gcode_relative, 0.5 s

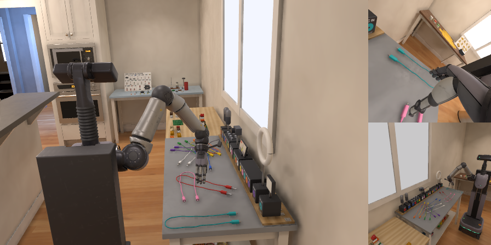R 212 -449 943, -1 -4 -100, -97 24 0, 81, tips 13 -10 103, 18 89 104, 3 90 105, -11 90 102. Base. Camera -1009 -316 1582, 96 -4 -29, -5 -100 -4

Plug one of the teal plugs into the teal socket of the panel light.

G91 G1 X-41.9 Y-38.7 Z-36.2 A-3.4 B1.1 C6.0 S51.8
M100 (thumb) 0.2 19.1 1.2
M100 (index) -0.1 -19.1 1.3
M100 (middle) 0.1 -19.1 0.0
M100 (ring) 0.1 -19.4 0.1
